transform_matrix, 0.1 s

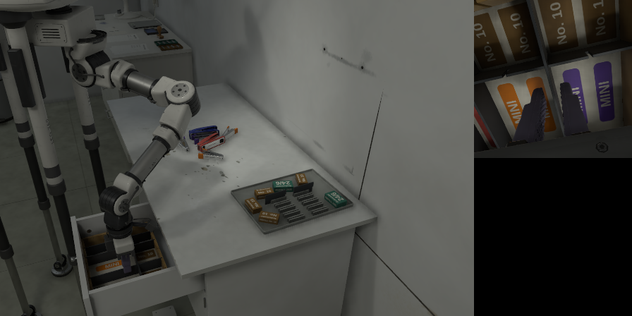R 440 -436 47, 0 -1 -100, 48 -88 0, 18. Base. Camera 843 -1331 942, -8 86 -50, 100 9 0
matrix: 0.880 0.475 -0.001 0.440 0.475 -0.880 -0.006 -0.436 -0.003 0.005 -1.000 0.047; gripper: 0.018
base: 0.000 0.000 0.000

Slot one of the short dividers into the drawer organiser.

matrix: 0.880 0.475 -0.001 0.441 0.475 -0.880 -0.003 -0.436 -0.002 0.002 -1.000 0.093
